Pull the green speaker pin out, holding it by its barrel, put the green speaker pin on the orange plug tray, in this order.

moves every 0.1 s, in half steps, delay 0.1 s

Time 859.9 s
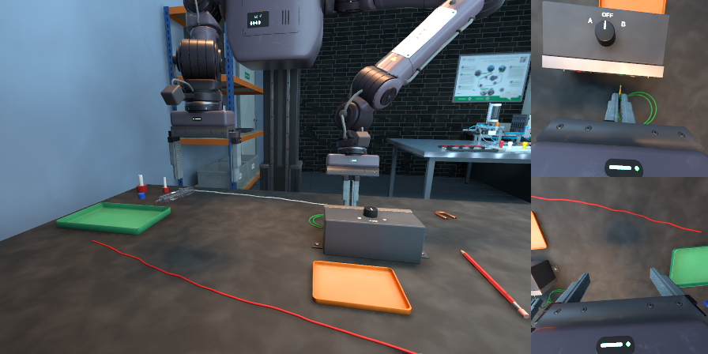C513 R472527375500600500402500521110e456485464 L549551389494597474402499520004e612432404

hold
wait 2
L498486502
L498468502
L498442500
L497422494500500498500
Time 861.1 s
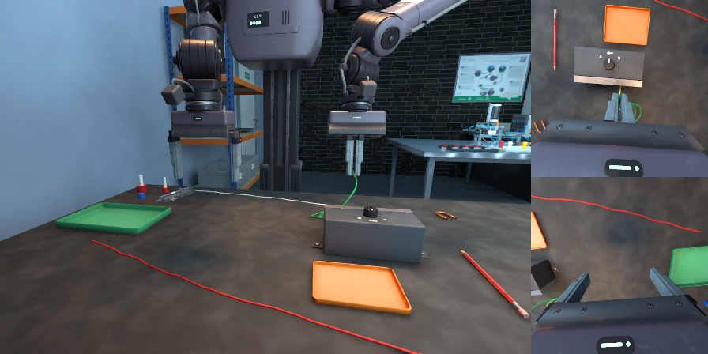C513 R472527376500600500402500521110e456485464 L547526381495597477402500521004e616422405

L475466412514500496500
L473472411514500496500
L473476411514500496500e434488454
L473478411512500497500e426484455
L475482410512500497500
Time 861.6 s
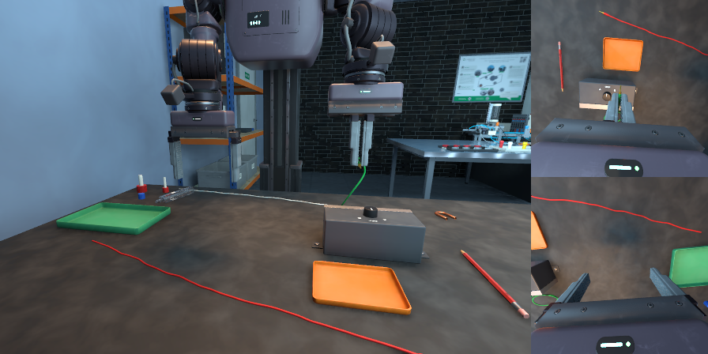C513 R472527375500600500402500521110e456485464 L541517356498600490402500521004e602418393

L476506416512500497500
L479534426508500499500
L486566451504500500500
L495588478
L502592498
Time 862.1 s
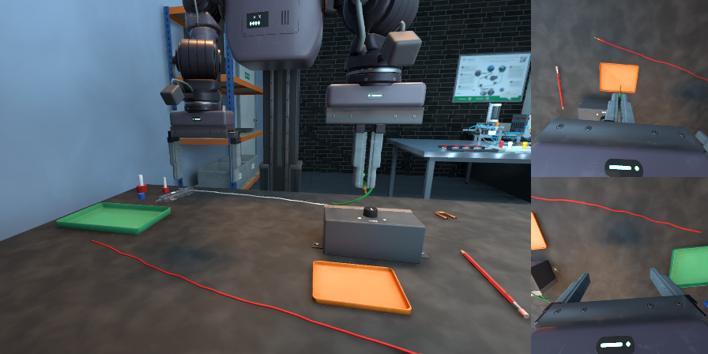C513 R472527375500600500402500521110e456485464 L535523335500600501402500521004e580422385

L503582506
L503566510e466536502
L501552508
L499536504
L500522504
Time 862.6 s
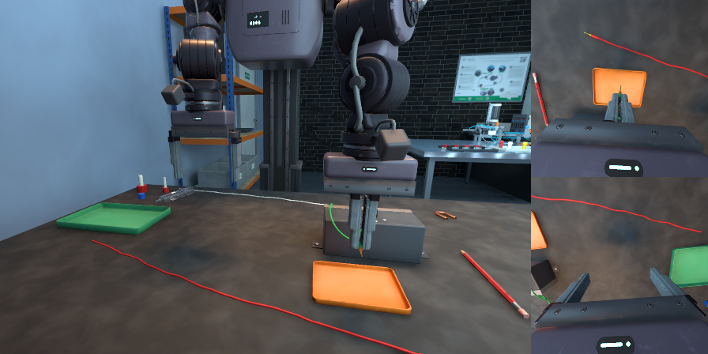C513 R472527376500600500402500521110e456485464 L535543335500600500402500521004e572433386

L500508504
L500500504
hold
hold
hold
hold
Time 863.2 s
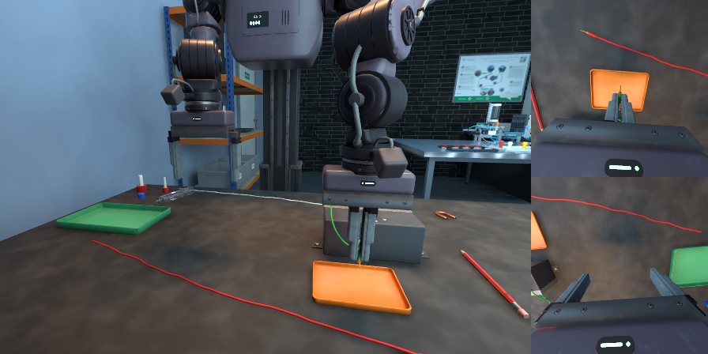C513 R472527375500600500402500521110e456485464 L535547335500600500402500521004e571435386

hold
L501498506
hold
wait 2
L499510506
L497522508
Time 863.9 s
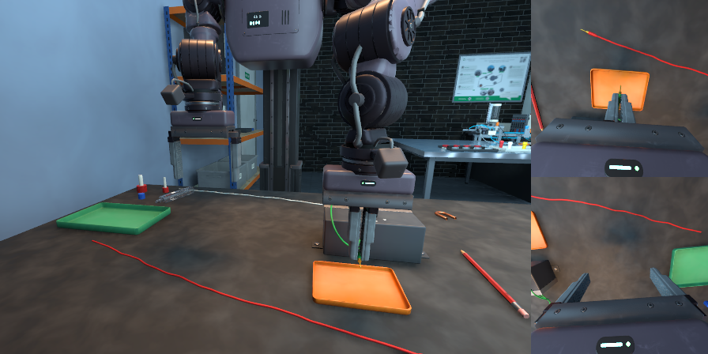C513 R472527375500600500402500521110e456485464 L535547335500600500402500521004e571435386

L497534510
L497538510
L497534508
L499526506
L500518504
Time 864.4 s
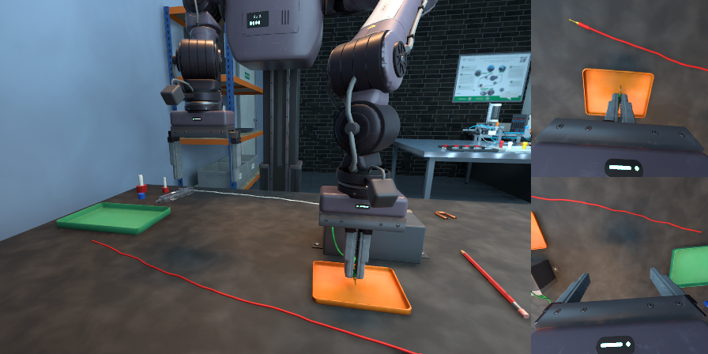C513 R472527375500600500402500521110e456485464 L535555337500600500402500521004e566441388

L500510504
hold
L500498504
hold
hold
